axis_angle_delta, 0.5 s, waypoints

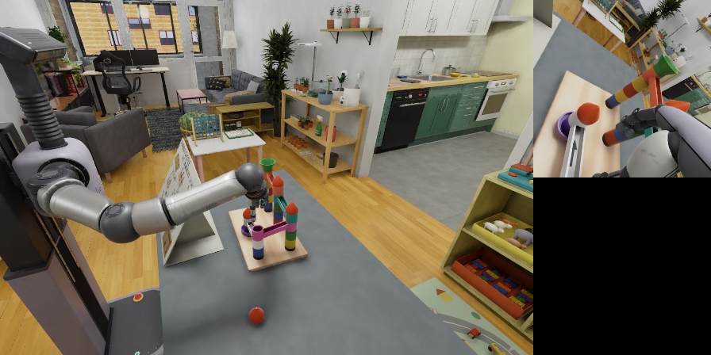R 580 -312 160, 0 0 -100, 59 81 0, 55, tips 13 5 104, 20 73 105, 5 73 105, -8 34 55. Base. Camera 365 -905 636, 34 80 -49, 92 -39 0

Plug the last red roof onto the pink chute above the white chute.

position: -3.5 -14.8 -0.7; rotation: -0.01 0.01 -1.00 24.0; gripper: 5.5; thumb: 0.0 0.0 0.0; index: 0.0 0.0 0.0; middle: 0.0 0.0 0.0; ring: 0.0 0.0 0.0
base: 0.0 0.0 0.0
